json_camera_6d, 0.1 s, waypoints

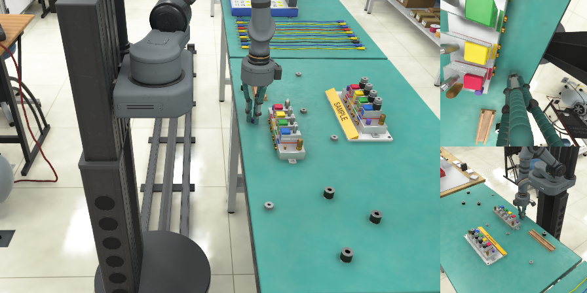R 108 -91 1409, -3 82 58, -46 50 -73, 14. Base. Camera 759, 3 -81 -58
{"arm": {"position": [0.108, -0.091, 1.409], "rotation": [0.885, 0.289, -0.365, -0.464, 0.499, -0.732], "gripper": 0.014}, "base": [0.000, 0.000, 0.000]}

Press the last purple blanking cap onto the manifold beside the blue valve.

{"arm": {"position": [0.111, -0.122, 1.382], "rotation": [0.885, 0.290, -0.363, -0.464, 0.500, -0.732], "gripper": 0.009}, "base": [0.000, 0.000, 0.000]}
